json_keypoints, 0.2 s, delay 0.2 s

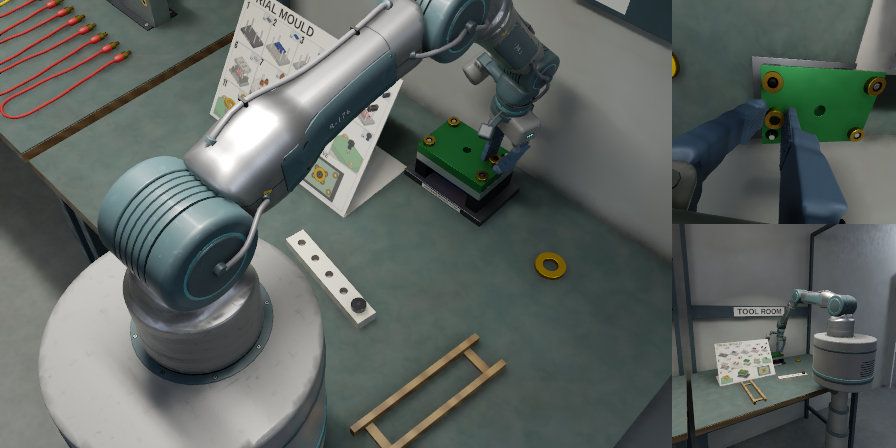R 724 41 118, 3 12 -99, 23 97 12, 23. Base. Camera -178 -449 1156, 43 44 -79, 71 -70 0
{"arm": {"points": [721.2, 26.1, 237.0, 719.4, 20.0, 115.3, 729.2, 61.2, 120.6]}, "base": [0.0, 0.0, 0.000]}

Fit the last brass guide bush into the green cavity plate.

{"arm": {"points": [721.1, 26.1, 236.6, 718.0, 14.7, 114.2, 730.3, 66.6, 120.9]}}
